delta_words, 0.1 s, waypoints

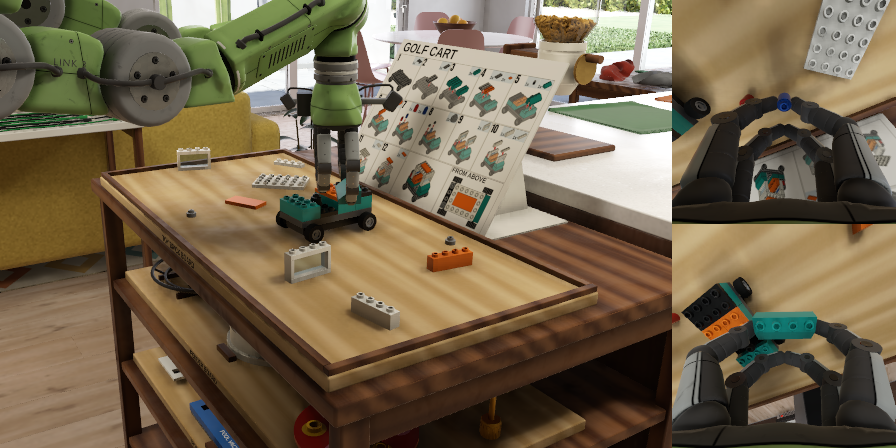R 2 299 995, 1 100 0, 9 0 -100, 56, tips 19 -35 146, 18 37 146, -18 5 139, -18 -5 139. L -2 342 1244, 0 100 0, -4 0 100, 9, tips 18 13 146, 18 -13 146, -18 -4 146, -18 6 146. Base. Camera 404, 0 34 94, 100 -1 0

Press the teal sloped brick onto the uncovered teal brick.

R left 60 away 30 ccw 25 close 14t500536487i500449479m500484490r500515490 L away 1 cw 1 close 9t500472484i500539474m500540468r500462470 B500500500
